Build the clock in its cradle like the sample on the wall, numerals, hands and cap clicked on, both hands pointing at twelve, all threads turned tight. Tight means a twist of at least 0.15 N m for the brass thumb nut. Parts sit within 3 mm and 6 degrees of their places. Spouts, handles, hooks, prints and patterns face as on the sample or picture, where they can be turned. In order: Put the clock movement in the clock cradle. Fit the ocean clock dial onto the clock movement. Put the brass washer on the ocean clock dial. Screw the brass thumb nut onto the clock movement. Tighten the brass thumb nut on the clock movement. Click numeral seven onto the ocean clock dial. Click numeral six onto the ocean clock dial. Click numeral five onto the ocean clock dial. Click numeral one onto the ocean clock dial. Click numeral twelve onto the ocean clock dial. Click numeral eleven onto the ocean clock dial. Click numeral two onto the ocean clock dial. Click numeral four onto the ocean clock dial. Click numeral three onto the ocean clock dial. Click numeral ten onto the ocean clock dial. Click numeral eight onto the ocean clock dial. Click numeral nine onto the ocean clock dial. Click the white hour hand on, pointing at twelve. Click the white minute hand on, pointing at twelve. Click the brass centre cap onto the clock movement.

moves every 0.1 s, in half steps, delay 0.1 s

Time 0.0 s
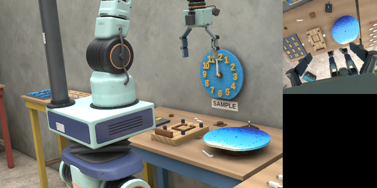C511 R553539607501600500562500421138e496437549

hold
B500502500
B501506500
B502511500
B503516500
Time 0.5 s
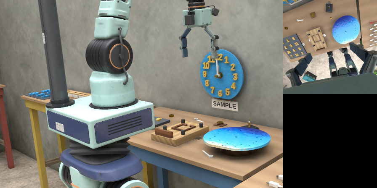C511 R552539609501600500562500421138e496437550

B504522500
B504526500
B505530500
B506532500
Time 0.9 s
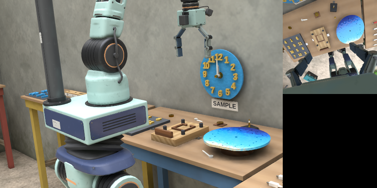C511 R547539618501600500562500421138e491437558

B506534500
B506536500
B506536500
B506535500
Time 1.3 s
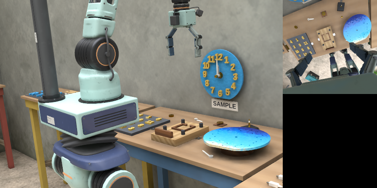C511 R539539631501600500562500421138e484437571

B506534500
B505532500
B504527500
B504524500
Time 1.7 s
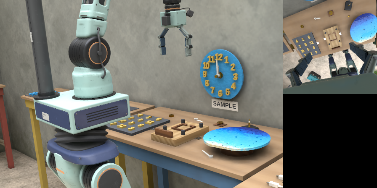C511 R532539644501600500562500421138e477437584

B504519500
B503514500
B501509500
hold
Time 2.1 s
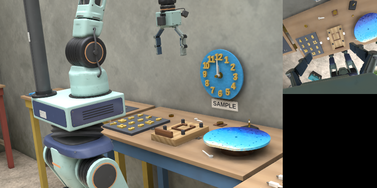C511 R529539651501600500562500421138e472437592

hold
hold
hold
hold
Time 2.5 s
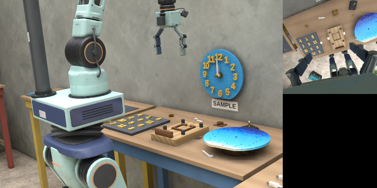C511 R528539651501600500562500421138e472437593

hold
hold
R513508498500502500500
R531518492500504500460
R560532486500508500460
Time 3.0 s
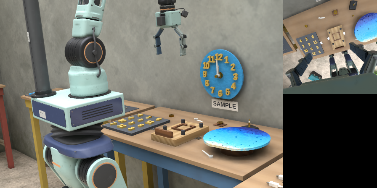C511 R529540651501600500561500421138e473437593

R582544482500512500460
R593552479500514500460
R600556477500516500460
R607558475500516500500
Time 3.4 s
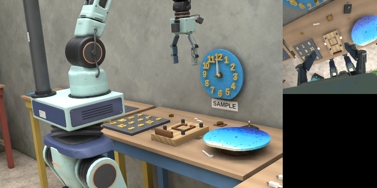C511 R545549647500600500555500416104e484442598

R607558475501516498500
R603556476501516498500
R603556476501516498500
R607560477501516498500
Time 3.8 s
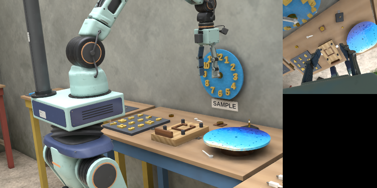C511 R568561642499600500544500410078e501454602

R604558478501512498500
R605558476501508498500
R602564478
R582580482
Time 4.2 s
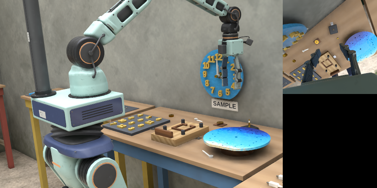C511 R591574636499600499535500407078e518472604

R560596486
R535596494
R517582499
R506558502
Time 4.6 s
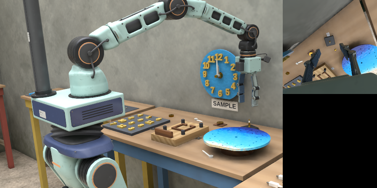C511 R605593632499600500535500406078e529493604

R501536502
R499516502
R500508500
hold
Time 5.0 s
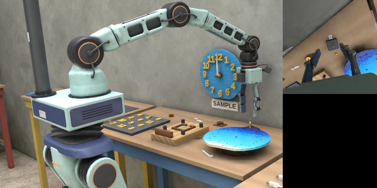C511 R606602632500600500535500406078e531498605

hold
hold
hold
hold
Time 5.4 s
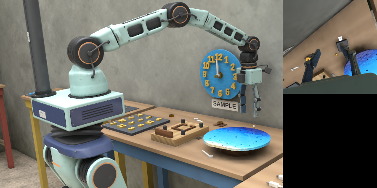C511 R606602632500600500535500406078e531498605

R498484499
R498470491
R499476460500496500500
R500490427500494500500
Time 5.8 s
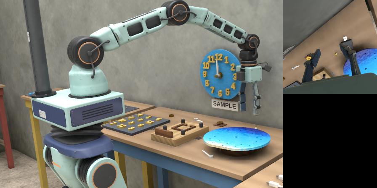C511 R606599632500600500535500406078e530495604

R502502407502492501500
R501508402502492501500
R499516433500494500500
R499520466
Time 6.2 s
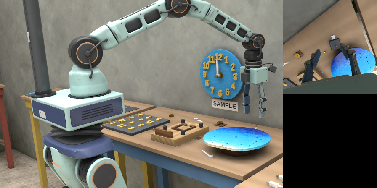C511 R606599613500600501540501409078e531488594

R500516492
R501510496
hold
hold
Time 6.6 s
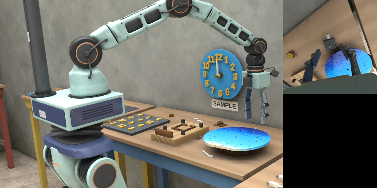C511 R606602609500600500542500409078e531489592

hold
R499516502
R499536502
R500556500
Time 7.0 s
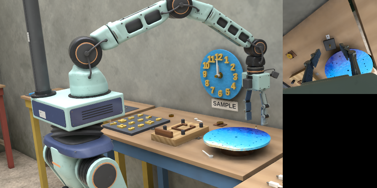C511 R606605609500600500542500409078e532490592

R500564500
R498550499
R498528499
R500510500
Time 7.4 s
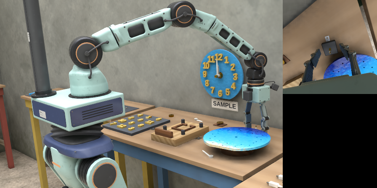C511 R606616609500600500542500409078e534498593

R500504500
hold
R500500500500500500460
R500500500500500500460
R500500500500500500460
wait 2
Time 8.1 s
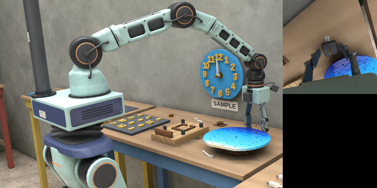C511 R606617609500600500542500409078e534499593

hold
R500500500500500500460
R500500500500500500460
R500500500500500500490
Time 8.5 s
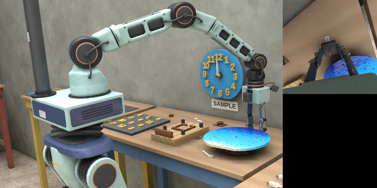C511 R606617609500600500542500409055e534498593

R500500500500500500490
R500500500500500500490
hold
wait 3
R500484500
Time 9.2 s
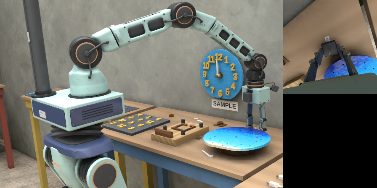C511 R606617609500600500542500409055e534498593

R500462500
R495430503500498500500
R481408507
R453416520499494502500
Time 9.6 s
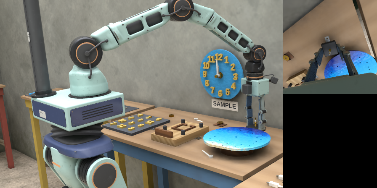C511 R605606609501600500542500409055e533492593

R420438531499490502500
R399468539499488502500
R389490545499488502500
R387502544499486502500
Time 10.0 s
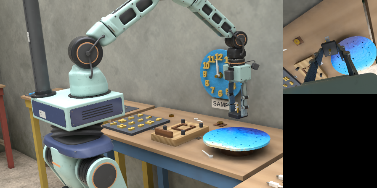C511 R587595617501600500549500413055e522473595

R383504545499486502500
R383502545499486502500
R383502545499486502500
R385502546499486502500
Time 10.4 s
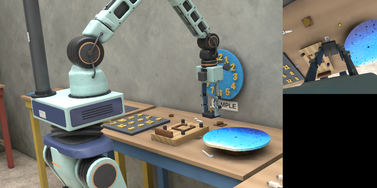C511 R561596627501600500558500418055e511462600

R392504544499488502500
R408514536499488502500
R432526526501492502500
R463530514502496501500
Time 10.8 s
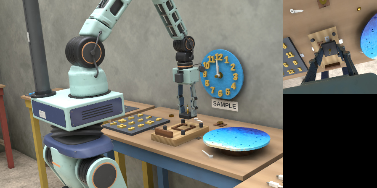C511 R540598636501600500565500424055e501456606

R486526504
R498516501
R500508500
hold
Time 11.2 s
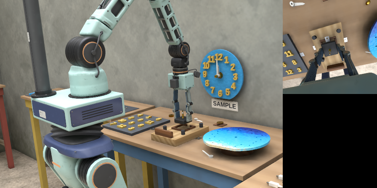C511 R536603637500600501566500425055e501458609

hold
R500506500499500502500
R498514501501500502500
R498518501
R499516498
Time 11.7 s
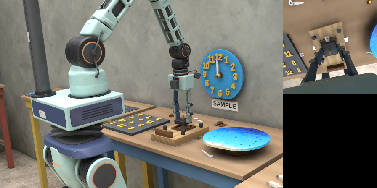C511 R536605637499600501566501425055e503459610

R501514498
R502512501
R502512501
R500514500
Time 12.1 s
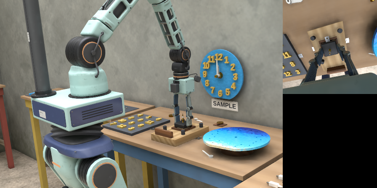C511 R536608637499600501566501425055e505461610

hold
hold
hold
R500500500500500500513
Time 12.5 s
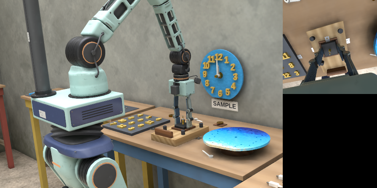C511 R536610637499600501566501425055e505462611

hold
hold
hold
R500490500
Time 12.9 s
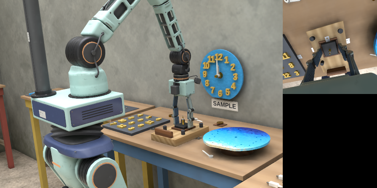C511 R536610637499600501566501425068e505462611

R500472500
R500446500
R501418498
R509416484510504503462
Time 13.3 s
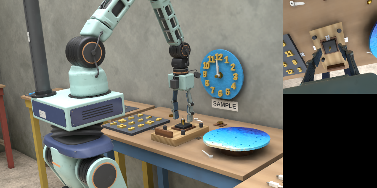C511 R536601637499600501566501425068e502458609

R519442457522512509500
R529468437532516511500
R532480434536518512500
R532486434537518511500
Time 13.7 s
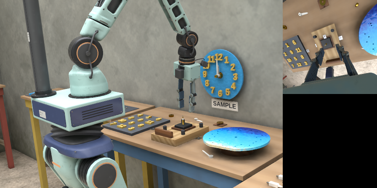C511 R541589627495598519558518421042e501450590

R531490436537518511500
R535490429538520511500e522528367
R539488422542522512500e517540363
R542486414546522513500
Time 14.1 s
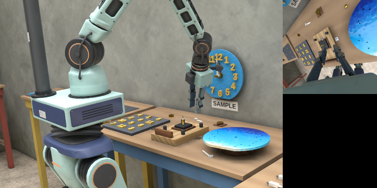C511 R547587612493588546545544422030e507453561

R548490399551526513500
R553496388554528514500
R555506383554526516500
R555514381550524514500
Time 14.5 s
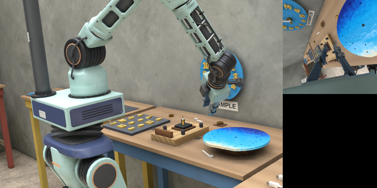C511 R558585590497564577525575439030e508468530

R553524382544524513500
R552532384542524512500
R552536386540522514500
R551538390538520513500
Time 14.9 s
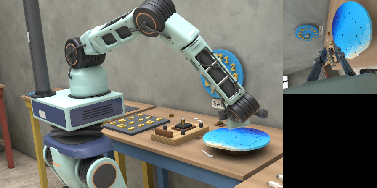C511 R569590565507535594509593465030e508496509

R545534401535518510500
R536530419529514508500
R524520447519510507500
R514514473511506505500
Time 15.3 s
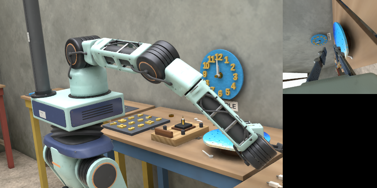C511 R578596544517512598500599488030e508526504

R507506490
hold
R502502501
hold
hold
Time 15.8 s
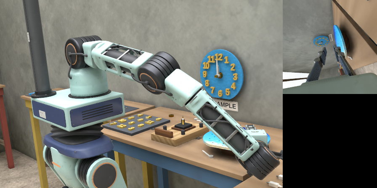C511 R579597541518509598499600491030e508534505

hold
R500514500
R499530502
R499552504
R499566504
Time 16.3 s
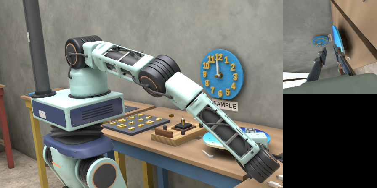C511 R579600542518509598498600491030e508537506

R500560515
R502542528
R506520535
R508506536
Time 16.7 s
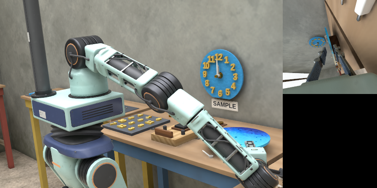C511 R579612545518509598498600491030e510549511

R505500533
R503500524
R502500513
hold
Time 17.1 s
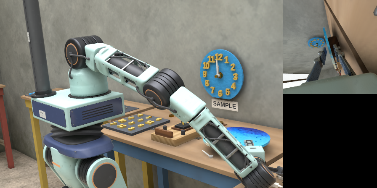C511 R581613552518509598498600491030e511547511

hold
R501500498500500500470
R500500500
hold
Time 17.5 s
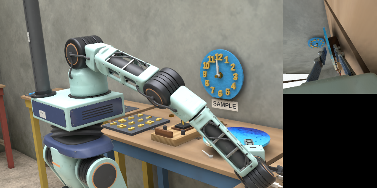C511 R581613552518509598498600491029e511546511

hold
hold
hold
hold
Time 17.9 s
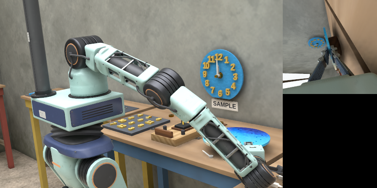C511 R581612552518508598499600492009e511547511

hold
hold
hold
R501490498
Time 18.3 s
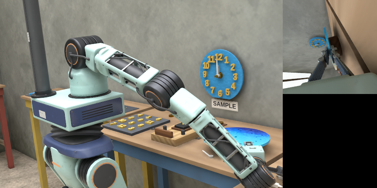C511 R581612552518506598499600494008e511548512

R501472498498500499500
R500442500502500499500
R493424508511500499500
R478432527513500498500
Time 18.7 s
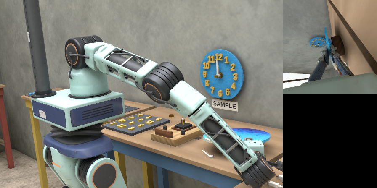C511 R581606552519508598499600492008e510540508

R458452550511502499500
R446474564508504500500
R441490568506502500500
R442500571504502499500
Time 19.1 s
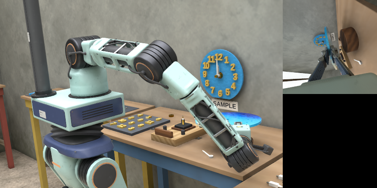C511 R573596562522503597500600497008e505525502

R439500574504504499500
R438500571506504500500
R440498570506502502500
R439500574504502501500
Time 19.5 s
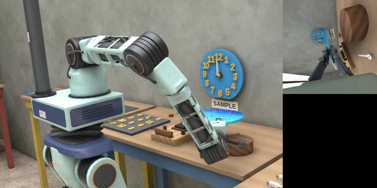C511 R560597578526503596500600497008e500520498

R439500574504504499500
R440500572506504500500
R442500571506502500500
R443500569504502499500
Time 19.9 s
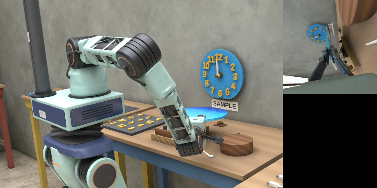C511 R547597594530503595500600497008e495521494

R449500560504504501500
R464498544
R478498527506500500500
R490500512
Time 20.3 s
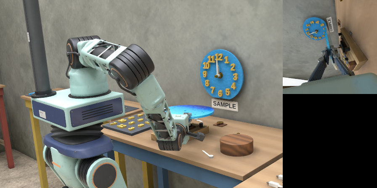C511 R537598607533503594499600497008e490527492

R496498507
R499498502
R499498502504500499500
hold
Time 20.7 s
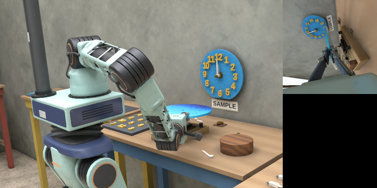C511 R535598609532502595499600498008e490529492

hold
R498508499
R494522498
R496532499504502499500
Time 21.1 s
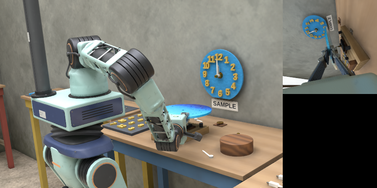C511 R535599609532502595500600498008e490530492

R498536499
R498530499
R500522500
R500520500
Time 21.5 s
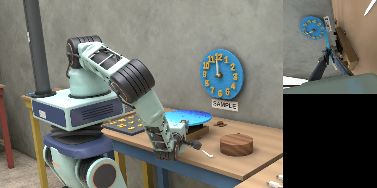C511 R534606608533501594500600499008e490537493

R499522502
R500520500
R500516500
R500510500
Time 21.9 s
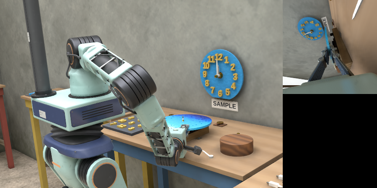C511 R535611608533501594500600499008e491540494

hold
hold
hold
R500502500498500501510
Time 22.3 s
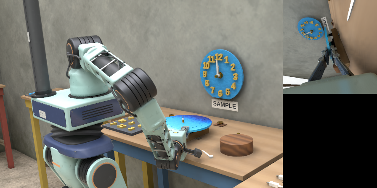C511 R535612608533500594500600500008e491542495

R500502500498500501508
hold
hold
R496500491
